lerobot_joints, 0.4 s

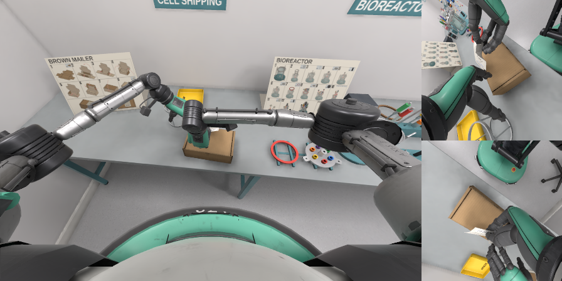R joints 69 17 -91 102 48 -89 -83, 435 13 169, 82 -15 -55, -54 10 -83, 0, tips 16 39 124, 21 49 125, 5 48 124, -12 47 121, -28 49 109. L joints 55 37 -61 79 86 -71 -72, 508 125 140, 16 10 -98, 18 98 13, 96, tips 15 12 123, 21 -101 126, 4 -106 126, -13 -107 122, -28 -105 102. Torso joints 359. Base. Head 0 54. Camera 85 0 625, 56 0 -83, 0 -100 0
{"right_j1.pos": 69.0, "right_j2.pos": 17.1, "right_j3.pos": -90.9, "right_j4.pos": 102.2, "right_j5.pos": 47.9, "right_j6.pos": -89.2, "right_j7.pos": -83.3, "right_grip.pos": 0, "right_thumb_x.pos": 15.6, "right_thumb_y.pos": 39.2, "right_thumb_z.pos": 124.1, "right_index_x.pos": 20.8, "right_index_y.pos": 48.9, "right_index_z.pos": 125.1, "right_middle_x.pos": 4.8, "right_middle_y.pos": 48.0, "right_middle_z.pos": 124.0, "right_ring_x.pos": -12.5, "right_ring_y.pos": 47.2, "right_ring_z.pos": 121.3, "right_little_x.pos": -27.7, "right_little_y.pos": 48.7, "right_little_z.pos": 109.1, "left_j1.pos": 55.4, "left_j2.pos": 36.6, "left_j3.pos": -61.4, "left_j4.pos": 79.3, "left_j5.pos": 86.4, "left_j6.pos": -71.2, "left_j7.pos": -72.4, "left_grip.pos": 100, "left_thumb_x.pos": 14.7, "left_thumb_y.pos": 12.1, "left_thumb_z.pos": 122.9, "left_index_x.pos": 20.9, "left_index_y.pos": -101.4, "left_index_z.pos": 125.6, "left_middle_x.pos": 3.8, "left_middle_y.pos": -105.7, "left_middle_z.pos": 125.8, "left_ring_x.pos": -12.7, "left_ring_y.pos": -107.2, "left_ring_z.pos": 121.7, "left_little_x.pos": -28.2, "left_little_y.pos": -104.7, "left_little_z.pos": 102.0, "t1.pos": 359.1, "forward.pos": 0.0, "left.pos": 0.0, "turn_left.pos": 0.0, "pan.pos": 0.0, "tilt.pos": 54.3}

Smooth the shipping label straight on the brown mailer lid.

{"right_j1.pos": 67.8, "right_j2.pos": 15.9, "right_j3.pos": -92.1, "right_j4.pos": 98.1, "right_j5.pos": 46.5, "right_j6.pos": -85.9, "right_j7.pos": -85.5, "right_grip.pos": 0, "right_thumb_x.pos": 16.6, "right_thumb_y.pos": 49.4, "right_thumb_z.pos": 120.5, "right_index_x.pos": 20.5, "right_index_y.pos": 46.0, "right_index_z.pos": 124.1, "right_middle_x.pos": 4.9, "right_middle_y.pos": 43.2, "right_middle_z.pos": 121.3, "right_ring_x.pos": -12.5, "right_ring_y.pos": 47.7, "right_ring_z.pos": 121.3, "right_little_x.pos": -27.6, "right_little_y.pos": 48.5, "right_little_z.pos": 109.1, "left_j1.pos": 56.3, "left_j2.pos": 36.1, "left_j3.pos": -63.4, "left_j4.pos": 79.3, "left_j5.pos": 86.8, "left_j6.pos": -69.9, "left_j7.pos": -71.6, "left_grip.pos": 100, "left_thumb_x.pos": 14.8, "left_thumb_y.pos": 12.1, "left_thumb_z.pos": 123.4, "left_index_x.pos": 21.1, "left_index_y.pos": -105.6, "left_index_z.pos": 123.8, "left_middle_x.pos": 3.9, "left_middle_y.pos": -105.9, "left_middle_z.pos": 125.8, "left_ring_x.pos": -12.6, "left_ring_y.pos": -107.3, "left_ring_z.pos": 121.7, "left_little_x.pos": -28.1, "left_little_y.pos": -104.9, "left_little_z.pos": 102.1, "t1.pos": 358.7, "forward.pos": 0.0, "left.pos": -0.2, "turn_left.pos": 0.0, "pan.pos": 0.0, "tilt.pos": 54.3}
